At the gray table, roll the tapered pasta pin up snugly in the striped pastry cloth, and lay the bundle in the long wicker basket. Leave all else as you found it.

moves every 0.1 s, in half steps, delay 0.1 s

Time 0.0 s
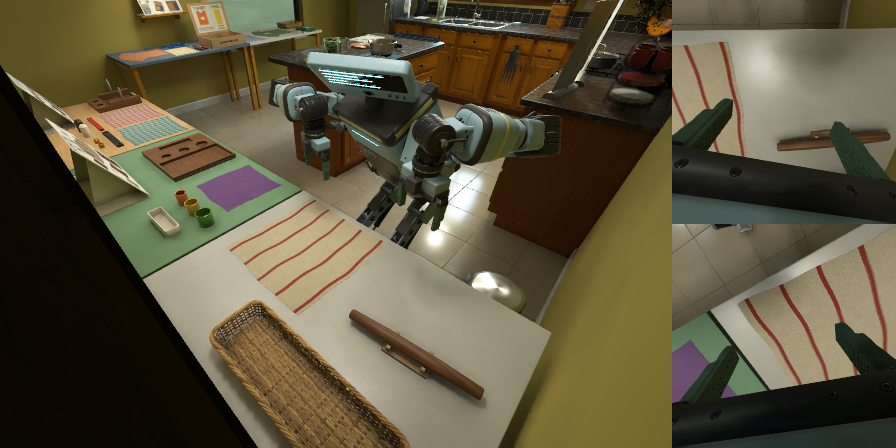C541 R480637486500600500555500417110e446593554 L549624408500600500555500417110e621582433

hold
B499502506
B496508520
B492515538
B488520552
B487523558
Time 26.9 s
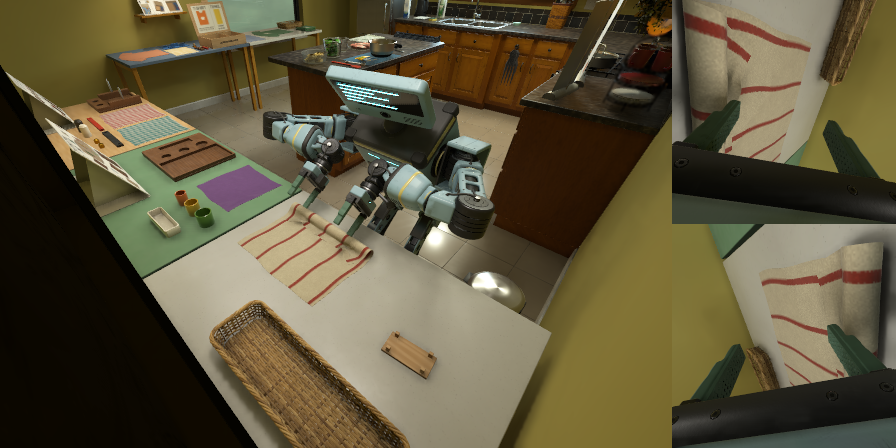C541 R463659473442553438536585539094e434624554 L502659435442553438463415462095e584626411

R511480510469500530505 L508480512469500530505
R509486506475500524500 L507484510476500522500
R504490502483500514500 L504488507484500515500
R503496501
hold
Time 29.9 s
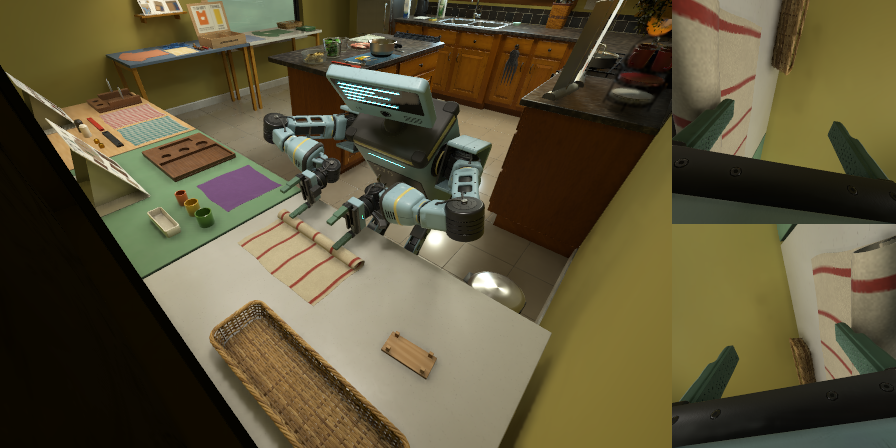C541 R455658463433519428513598514110e435626552 L493659426433518428488402487107e582629412

R447512444 L447512444
R434516428e502502489 L434518431e492504503
R432518428e505500485 L433520429e488502503
R434520431e505510482 L434522431e482508505
R439520435e507512481 L439520435e476512506
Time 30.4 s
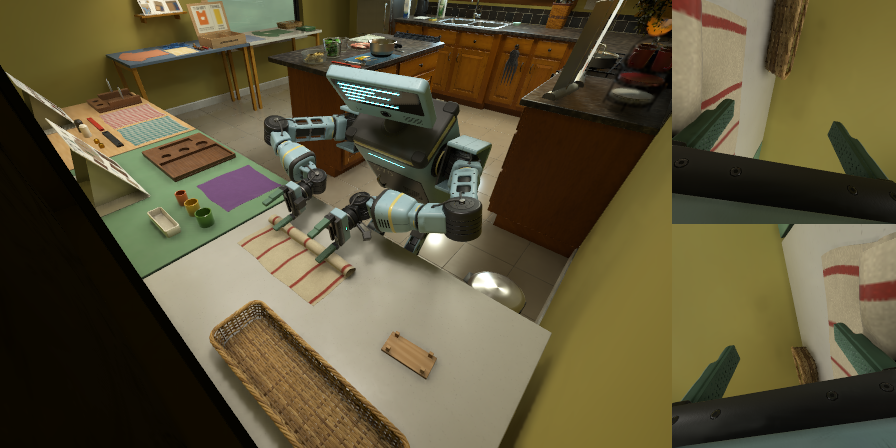C541 R441659448433518428513598513107e435628549 L479659411433518428487402487107e580629412

R461516458 L461518461e486508504
L487512487
R497510499
hold
hold
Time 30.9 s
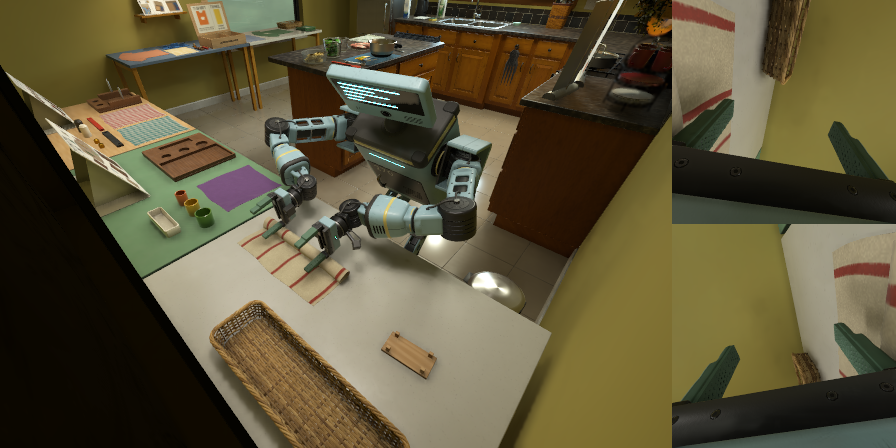C541 R434660441433519428513598514108e436629546 L472661404433520429486402486108e577630413

R502488503
R508468509 L497510499
R520466523
R533478536
R538490540e495490515
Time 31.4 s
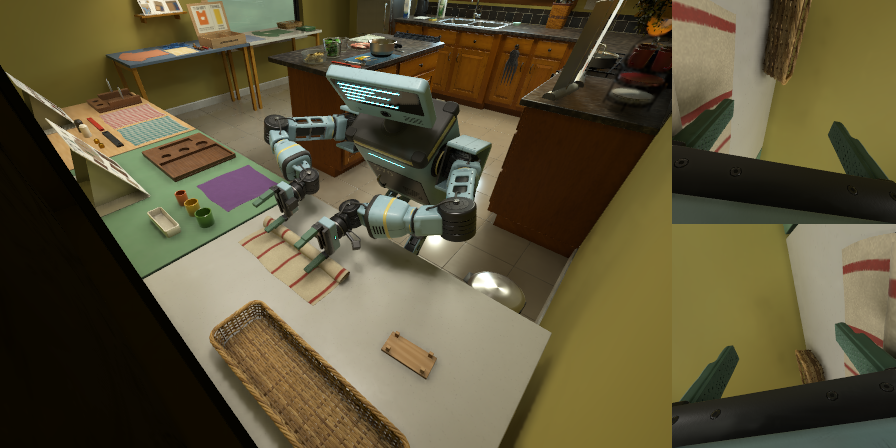C541 R438655445433519428513598514110e436627548 L472661404433520429486402486108e577630413

R535500539e500488507 L500504500
R522522524e498508501 L502486503
R508534509e498522497 L508468509
R501530502e500516496 L521466522
L535478535
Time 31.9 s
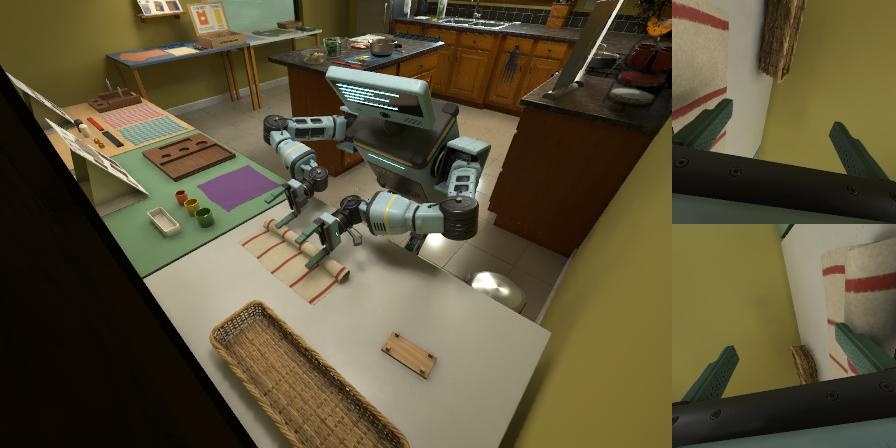C541 R444659452433518428513598513108e435627550 L473657406433520429486402486110e578629413

L538492540
L536502536
L522520524e502506499
R496508493 L503536505e491516501
R473508470 L474528474e488512503
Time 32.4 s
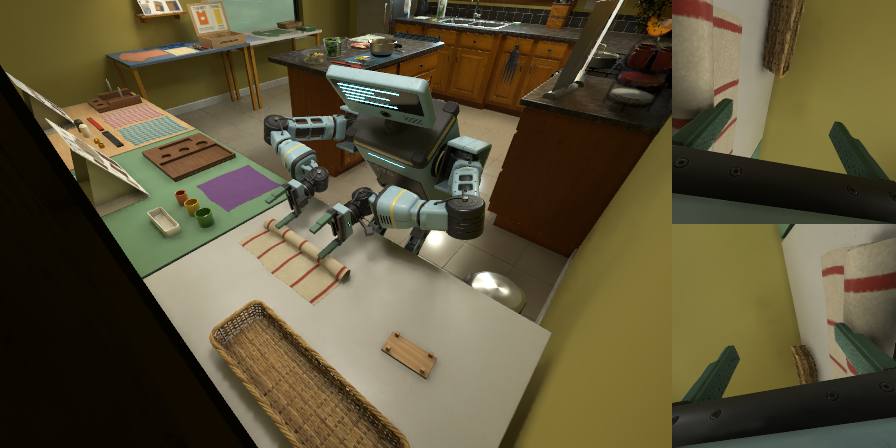C541 R444659452433518428512598513108e435627550 L482657415433519429487402486110e581627412

R448508446 L449512447e486504504
R438512433 L438514433e480506506
R438516433 L438518433e474514507
R438518433 L436518434e469512511
R442516440 L442512440
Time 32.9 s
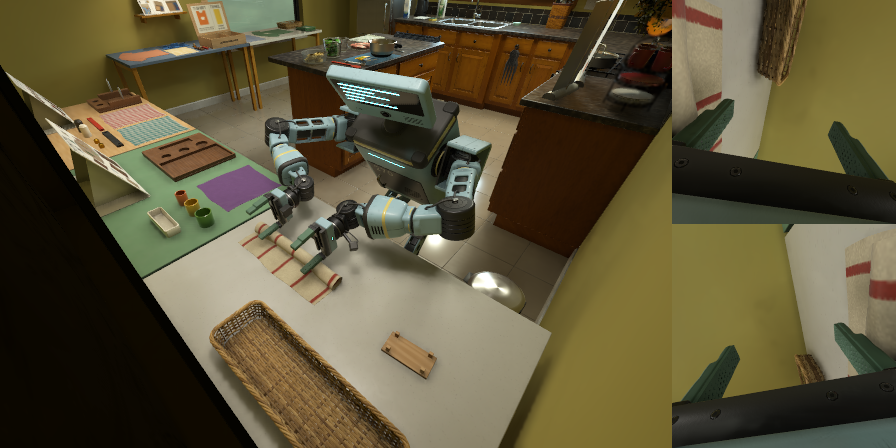C541 R430659437433518428513598513108e437628545 L468660400433519428487402486108e576630414

R462514463 L467492467
L497468499
L520464523
L533480533
L537494538e522488493
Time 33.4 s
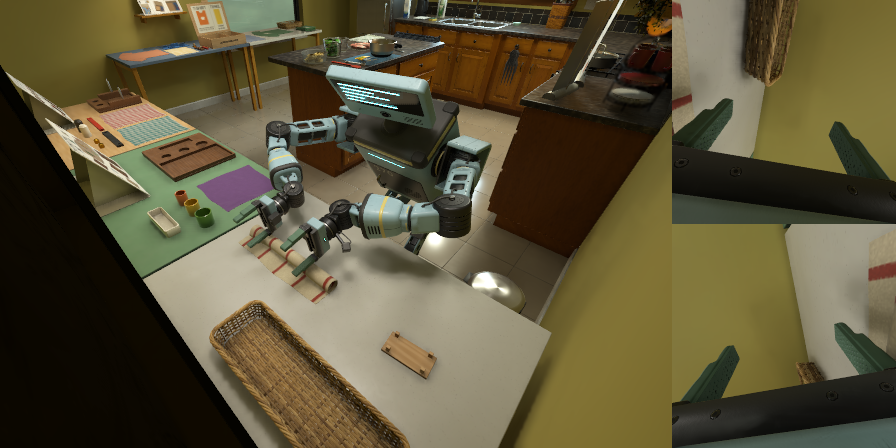C541 R424660430433519428513598514109e438630541 L465655397433519429486402486110e574628415

R500502500 L535500539e520488494
R503484505 L522520526
R508466509 L508538509
R519466521 L503530501
R532478534e493480522
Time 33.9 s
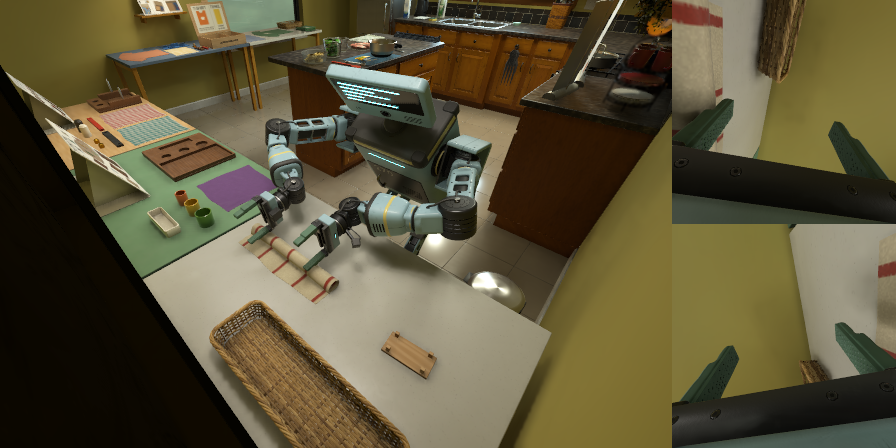C541 R425656432433519428513598514110e438628542 L472659404433519428487402487108e577629413

R539492542e493484522
R537502538
R522520524
R503538505 L494510494
R475530473 L472510471e483502506
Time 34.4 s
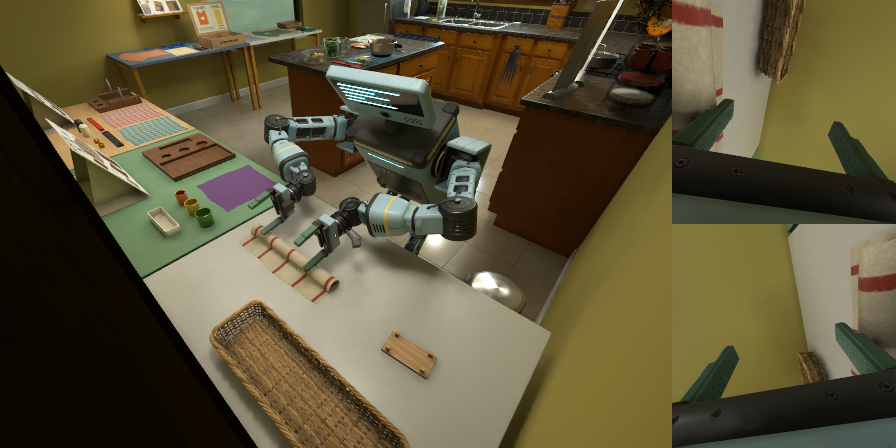C541 R434657441433519428513598514110e436626547 L472658404433518428487402487108e577630413

R450510444 L449510447e473502510
R439512432 L439514435e464508514
R438512433 L438514433e460512516
R439512435 L439514435e455518519
R444510439 L442514440e455518522
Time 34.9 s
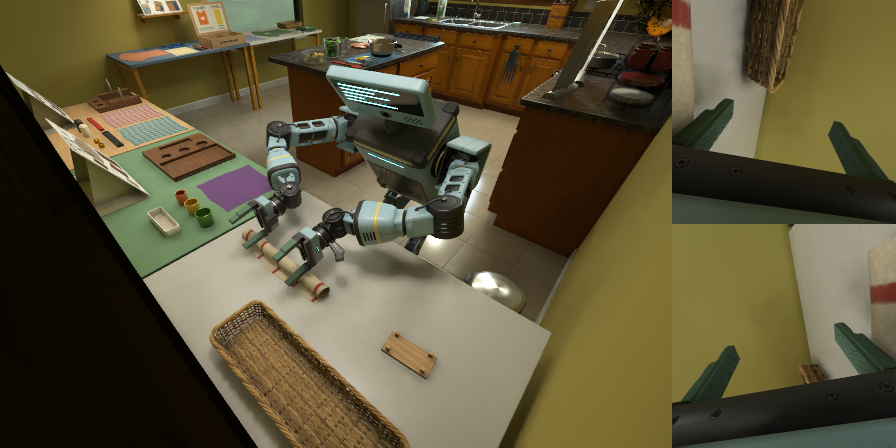C541 R420659426433518428513598513109e439630540 L458660389433519428487402486108e570631416

R468490466 L463512462e469512515
R496466498 L487508487
R520464523
R533478536e487480528
R538494540e489480526
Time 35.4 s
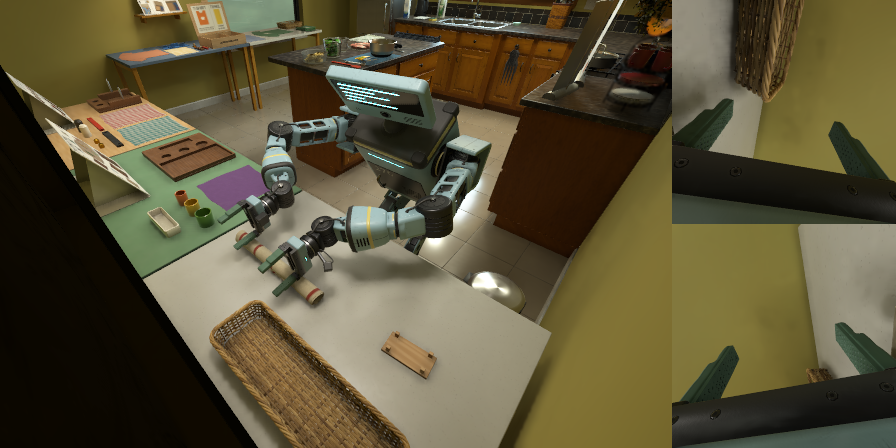C541 R418654424433519428513598514110e441628537 L452661383433520429486402486109e564633419

R536502537 L498500501
R522520524 L503482505
R508538509 L508464512
R501528502 L520466520
L532480534
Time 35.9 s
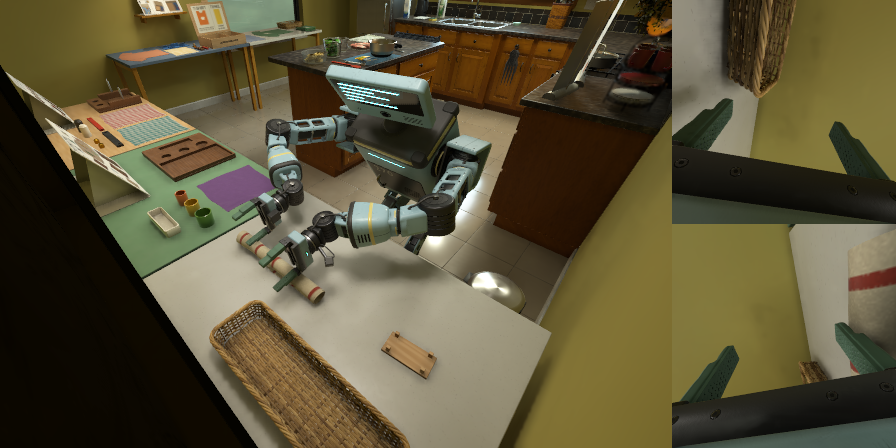C541 R424658430433518428512598513108e439628541 L453656385433519429486402486110e565630419

R500508500 L538492540e527488487
L537502538e524490489
L522520524e515504493
R494506494 L504536502e499518498
R468508466 L470530469e475520509
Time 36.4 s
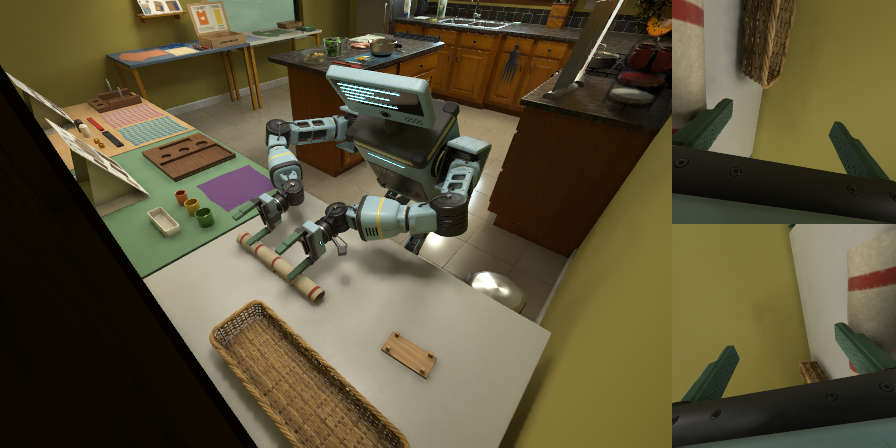C541 R424658430433518428512598513109e438629541 L462657393433519429487402486110e572628415

R443508437 L442512440e460518519
R429512424 L429514427e445518529
R433512429 L434514431e441520534
R458508458 L458508458
hold
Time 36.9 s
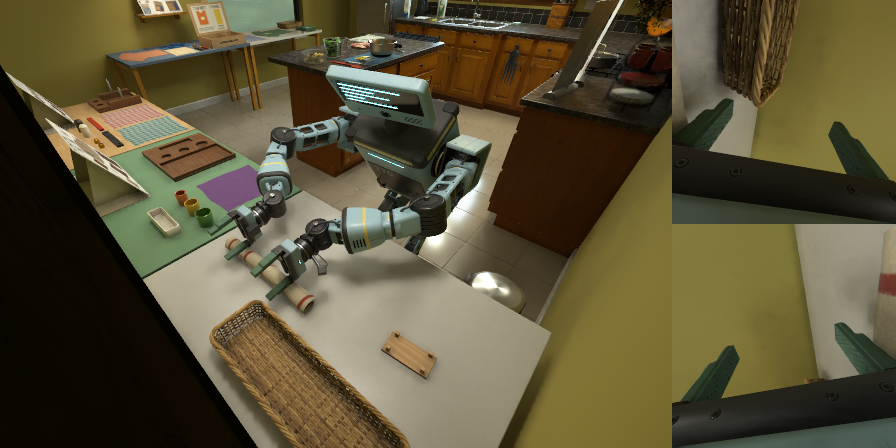C541 R409659414433519428513598514109e444632530 L447660378433519428486402486109e561633421

hold
L500504500
R499504498
hold
hold
R499494498 L497494499
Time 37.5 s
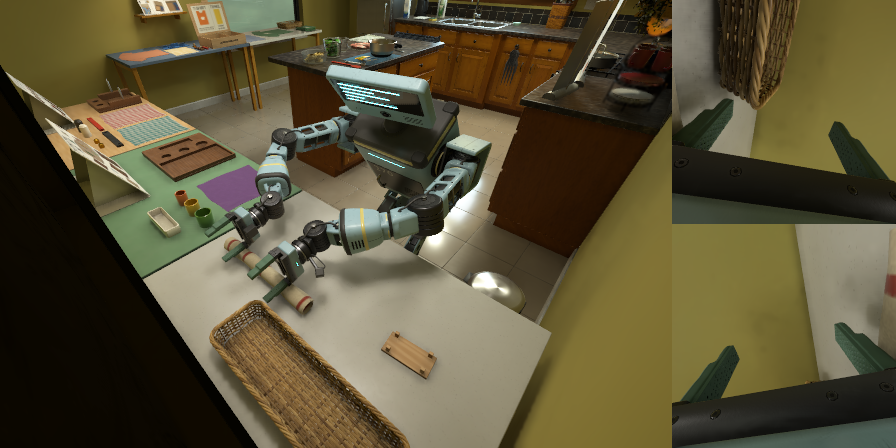C541 R409659414433519428513598514109e445632529 L447660377433520428486402486109e559634422

R500482500 L498482501
R500466507503500498500 L503466505502500499500
R499452520506500494500 L509452511507500496500
R501446545513500487500e482438542 L521448525516500487500
R506452568520500482500 L531456540522500479494
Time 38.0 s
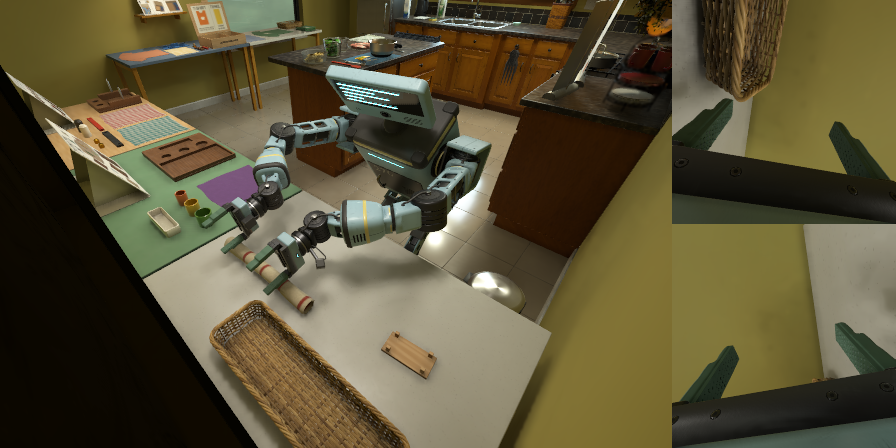C541 R409652417434524429516597517110e444628531 L448652379434524429483403482110e560629422

R516460583518500484500 L535476558526500474500
R527476592513500487500 L536498574531500470493e513448506
R532484594511500491500 L535512580533500469500e510458508
R536484596509500492500e482470583 L536516584531500470494e499468510
R538486595507500493500e487474582 L537520586533500469500e497478509
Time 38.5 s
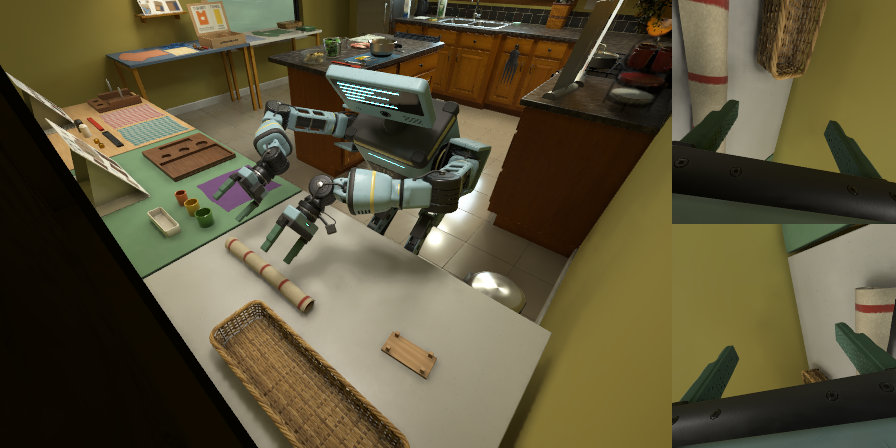C541 R415643441438541433528591530110e437613552 L458649397444558441460419458092e565615422

R538484595507500493500e487488580 L537514586533500469494e493480512
R538488595507500493500e485510579 L537516586533500469500e487486513
R536486596507500493500e488520577 L537518586531498470493e484490513
R536486596507500493500e490526573 L537516586531498470500e483494514
R538486595507502493500e495520570 L538514588533498469494e481498515
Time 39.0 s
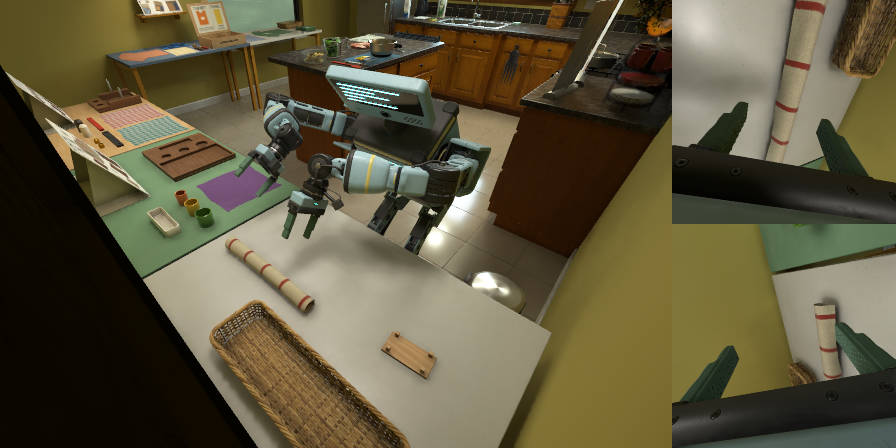C541 R425638468441549436533587536110e434612574 L468653421465586462441448438079e563610425

R538486595507502493500e499520568 L538512588533500469500e478502514
R535486591507500493500e503518567 L536512584531500470497e478504514
R527490575506500494500e504516554 L529510570525498476500e482504512
R519492555505500497500e502516537 L521508551518498484500
R510496527503500498500e501510516 L511504524511500491500
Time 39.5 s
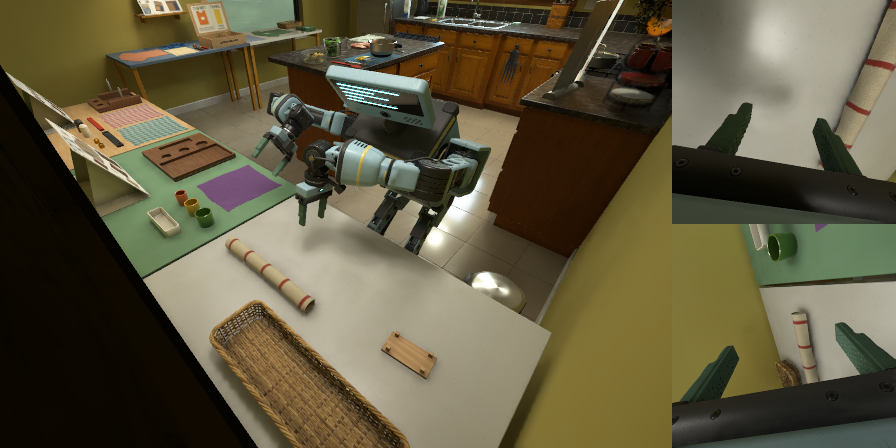C541 R435634491444556439538583541110e434618593 L478656443488598487433482428070e558610428

hold
R500502500
L500500500
B501500500
B508500500
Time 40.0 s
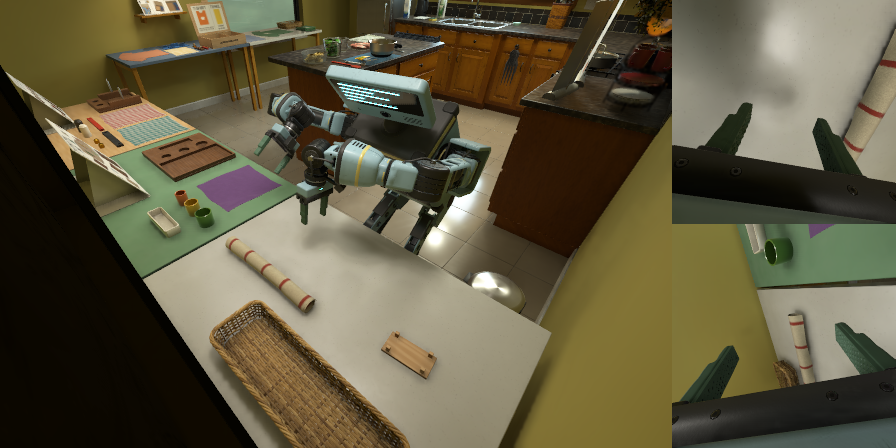C541 R435634493444557440539582542110e434619595 L479656444491599490432486428070e557610429

B520499500
B535498499
B547498499
L495504496 B555498499
B558498500
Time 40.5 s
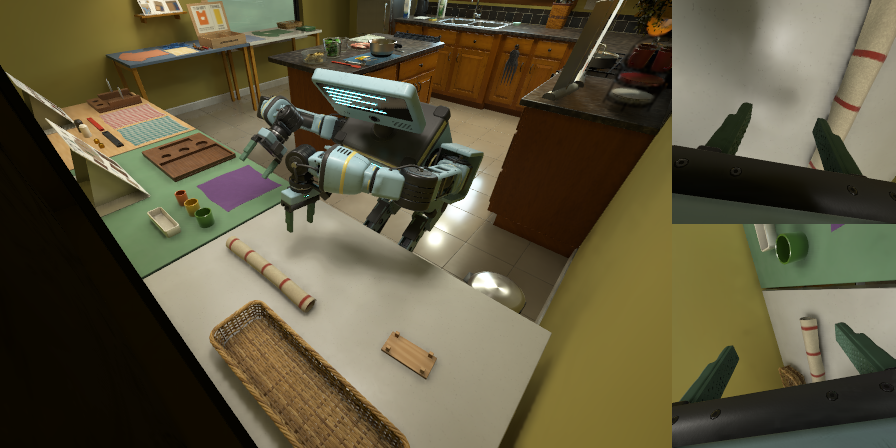C541 R423634482444557440539582542110e424619585 L466656433491599490432486428070e547610419

B557498500
B553498499
B545499499
B534499500
B520499500
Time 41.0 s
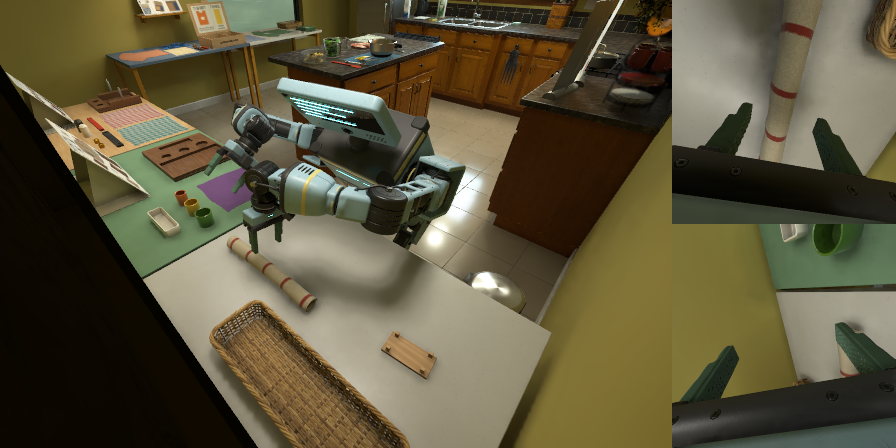C541 R402635461444557440539582542110e403619564 L445656412491599490432487428070e526610398

hold
hold
hold
hold
hold
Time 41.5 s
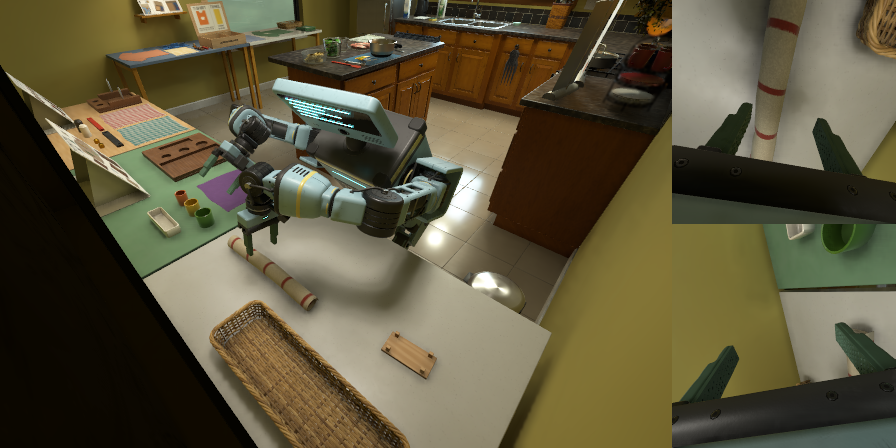C541 R401634460444557440539582542110e399619561 L444656411491599490432486428070e522610395

hold
hold
hold
hold
hold
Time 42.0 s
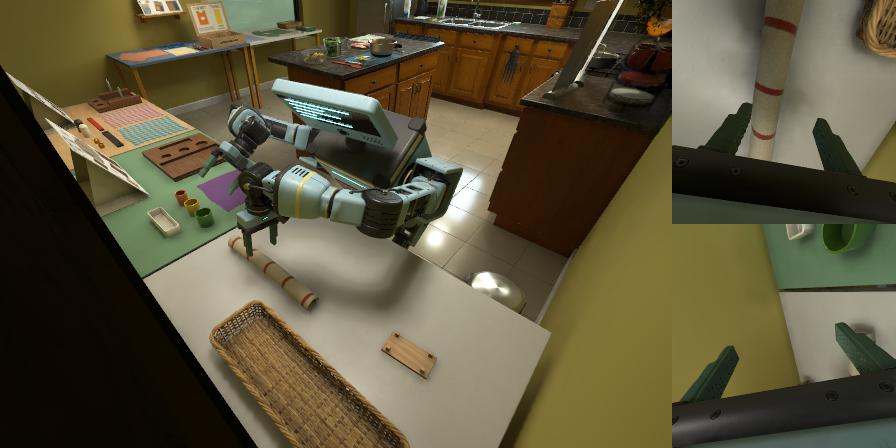C541 R401634460444557440539582542110e399619561 L443656410491599490432486428070e522610394

hold
hold
hold
hold
hold
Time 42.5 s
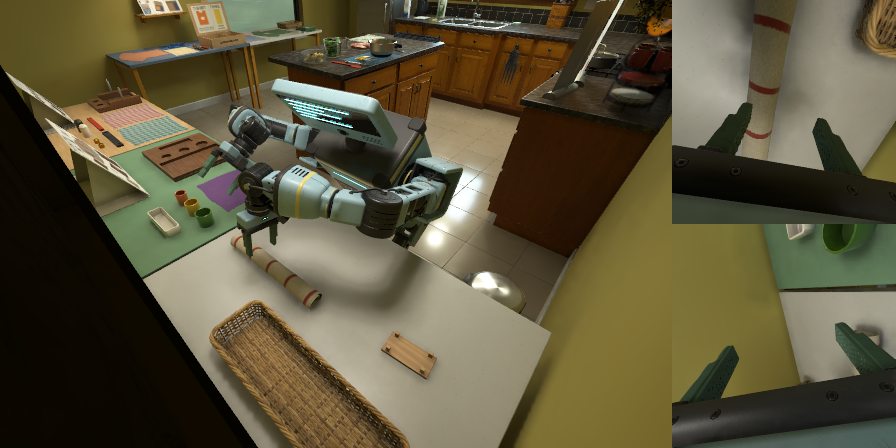C541 R400634460444557440539582542110e399619561 L443656410491599490432486428070e522610394

L505500504
L510502508
L517502511500498500500
L522504515
L523508516500498500500
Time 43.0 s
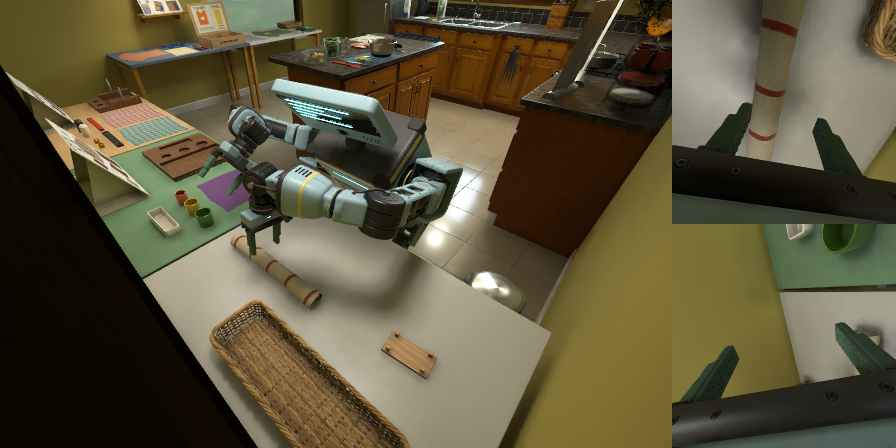C541 R400634460444557440539582542110e399619561 L446656412491599490433486427070e524610393

L520514513500498500496
L513536508
L504558499
L498568494e501528490
L494566494
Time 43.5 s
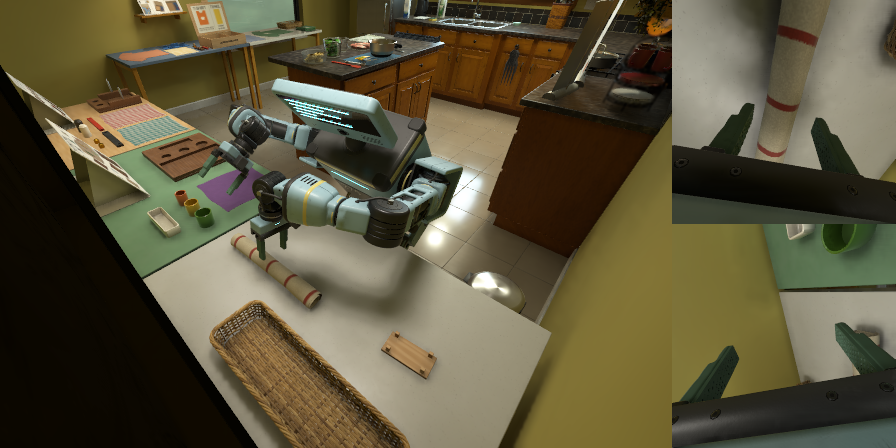C541 R401634460444557440539582542110e399619561 L450666414491599490433486427066e526614390

L494558494
L495550496501500502497
L498536497501500502497
L498524497500500500500
L497512499
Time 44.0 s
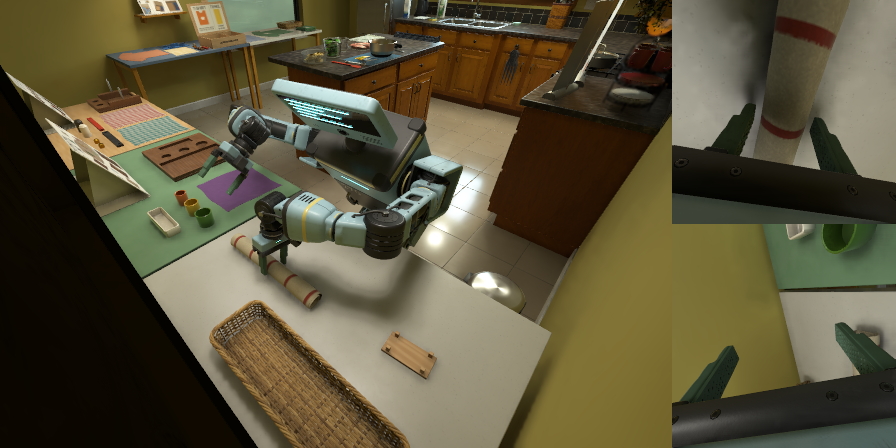C541 R401634460444557440539582542110e399619561 L449680413490599490433486427063e525621389

hold
hold
L502500499500500500460
L500500500500500500460
L500500500500500500460
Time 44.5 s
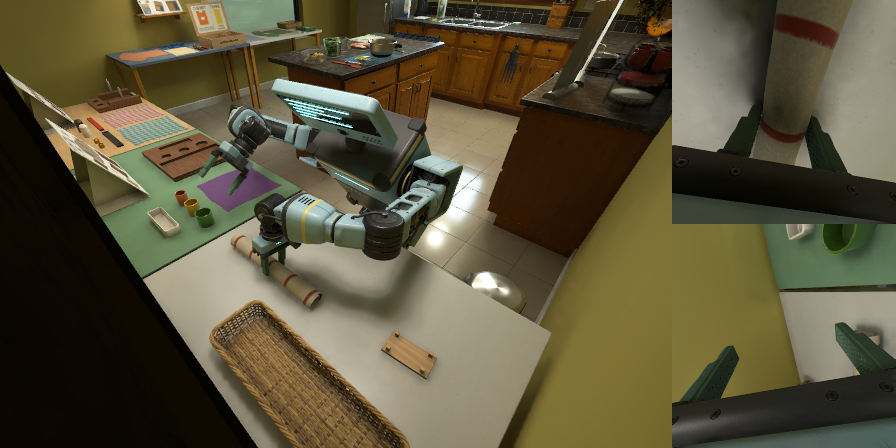C541 R401634460444557440539582542110e399619561 L448681413491599490433486427042e525622389

L500500500500500500490
L500500500500500500490
L500500500500500500490
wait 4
L501484502
L503466501
L503446498e509466503
L508434490
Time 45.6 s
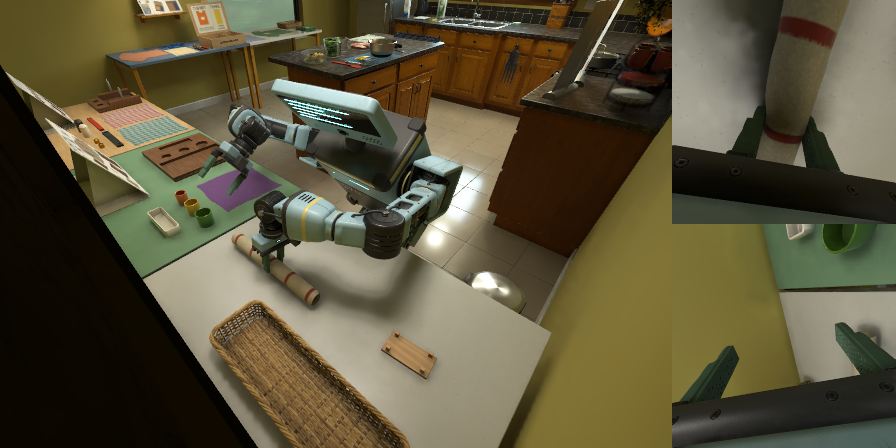C541 R400634460444557440539582542110e399619561 L449677413491599490433486427039e525620389

L515438464498500501500
L519454435
L522466414498500501500
L524474405e543496479
L526482401499500503500e543498479
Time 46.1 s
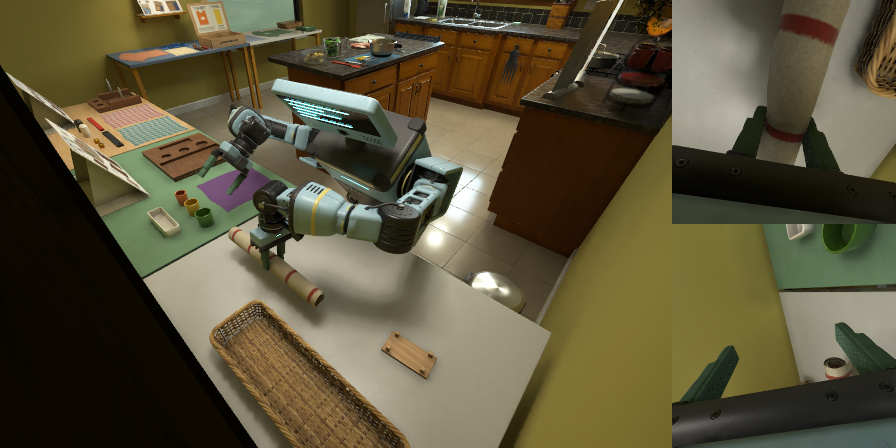C541 R401634460444557440539582542110e399619561 L453663400490599489433485427039e533614386

L528488400498500504500e542502480
L530496399e540510481
L530498399e533508485
L530498399497500502500
L531498401
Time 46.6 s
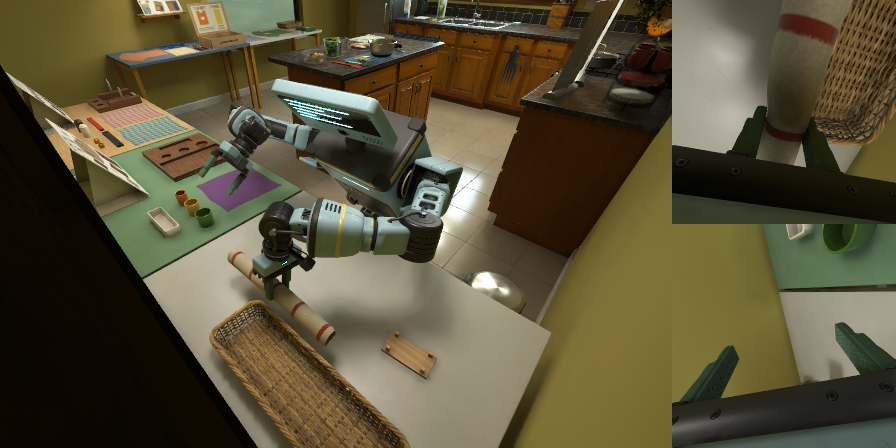C541 R401634460444557440539582542110e399619561 L460661372488599488433484427039e544616381

L531500401
L528500400498502501500
L528500400497502502500e503502498
L531498401
L531498401497500502500
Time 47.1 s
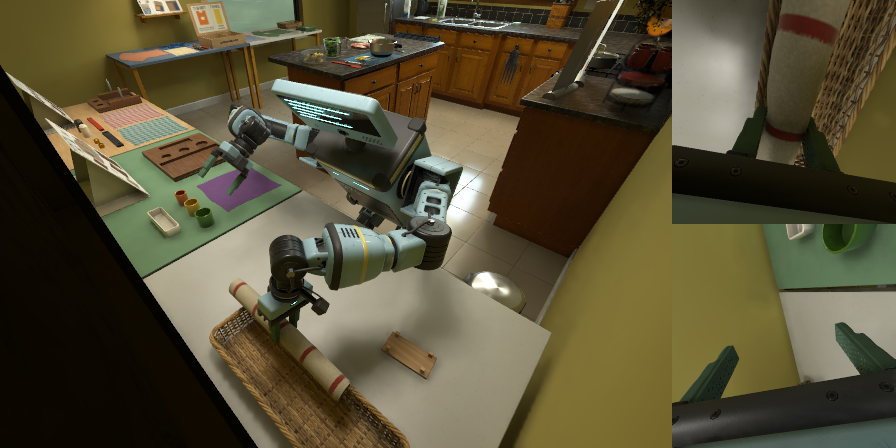C541 R400634460444557440539582542110e399619561 L469661345487598487433481428039e547619379

L528500408
L519500427
L511498452498500501500
L505498478
hold
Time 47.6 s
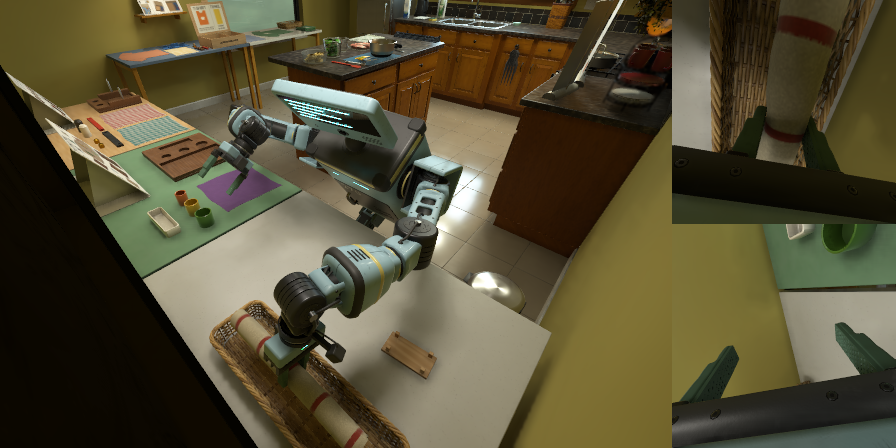C541 R400634459444557440539582542110e399619561 L475661323486598486433480429039e541621381

hold
hold
hold
hold
hold
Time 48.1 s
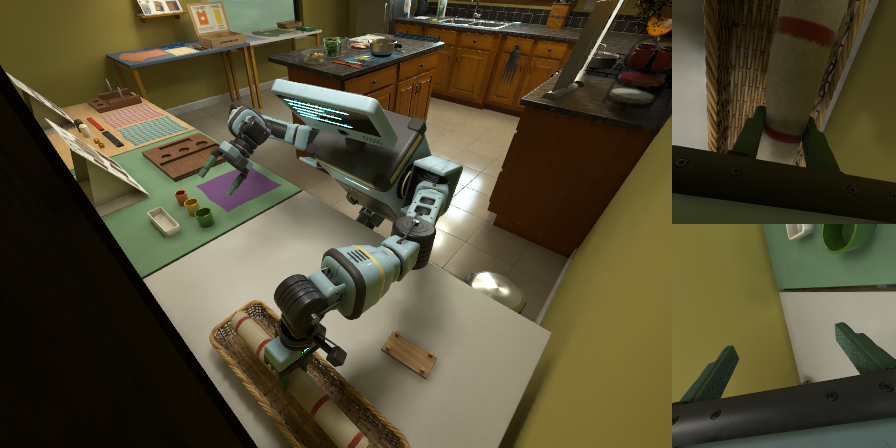C541 R400634460444557440539582542110e399619561 L476662322486598485433480429039e540621381

hold
hold
hold
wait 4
L499520498
L499542498
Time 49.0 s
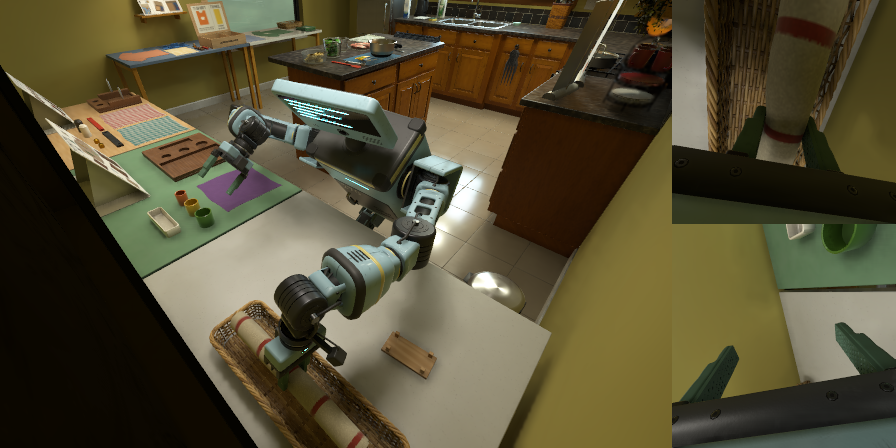C541 R400634460444557440539582542110e399619561 L476662322486598485433479429039e540621381

L503556501
L507556503
L509546511e536516489
L512532514e536510489
L509522511e523506492
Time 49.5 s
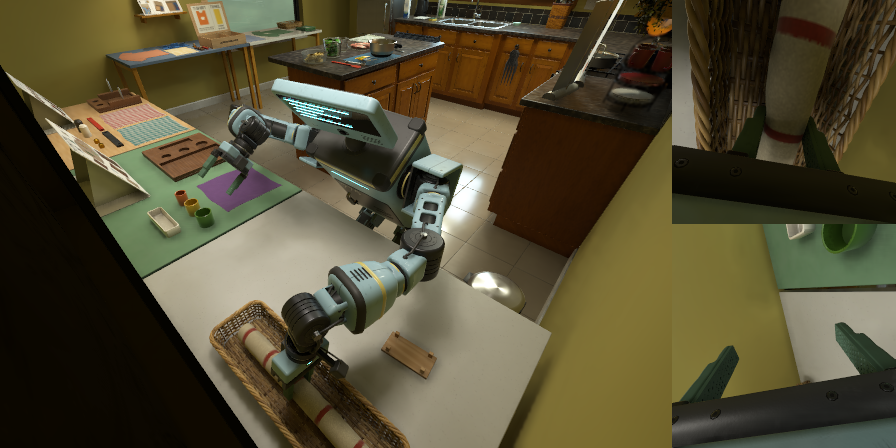C541 R400634459444557440539582542110e399619561 L477676323486598485433479429039e546627378

L505516504
L500506500
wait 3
L500502500
L500504500
hold
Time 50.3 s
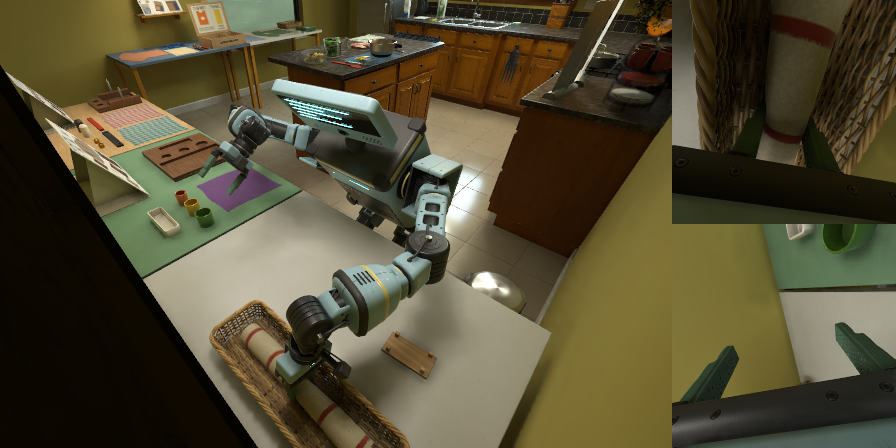C541 R401634460444557440539582542110e399619561 L478679324486598485433479429039e549628377

hold
L500500500
L500496500500500500515
hold
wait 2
L500498500
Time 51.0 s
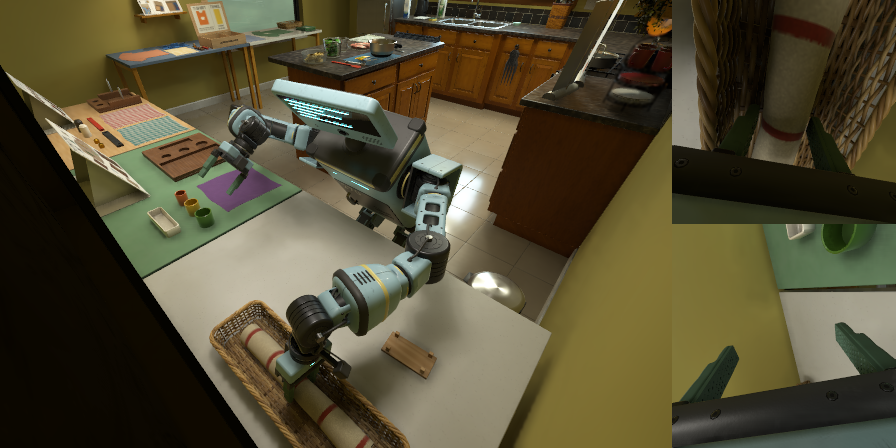C541 R401634460444557440539582542110e399619561 L478679324486598485433479429054e549628377

L501486502
L503472505
L507452507
L511438510
L513428513
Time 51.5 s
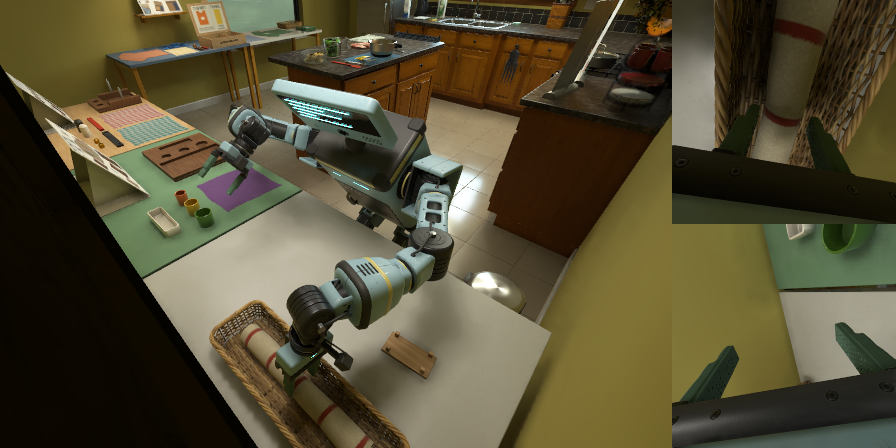C541 R400634460444557440539582542110e399619561 L479671325486598485433479429054e550625377

L516430518500500500509
L526438529e542462501
L538444540500500500515e558468498
L548448552e567476497
L553454556502500499511
